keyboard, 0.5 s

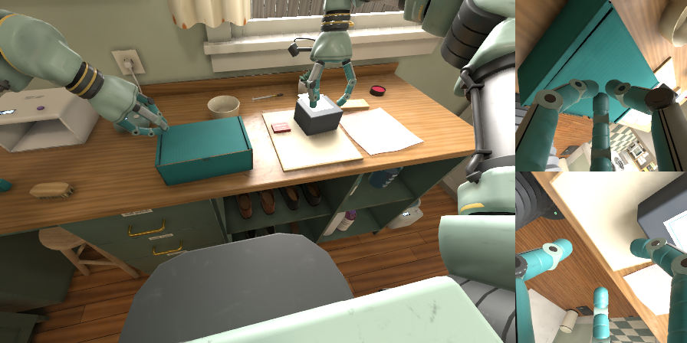R 178 275 483, 3 96 -27, 78 15 61, 68, tips 0 -42 147, 36 21 147, -37 21 147. L -245 304 404, 41 85 32, -9 -31 94, 6, tips 0 14 147, 10 -6 147, -6 -4 148. Base. Camera 445, 0 77 64, 100 0 0

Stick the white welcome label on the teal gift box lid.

R> d13 f2 w8 q5 L> x6 thumb 0 -7 0 index -4 2 -1 middle 2 1 -1
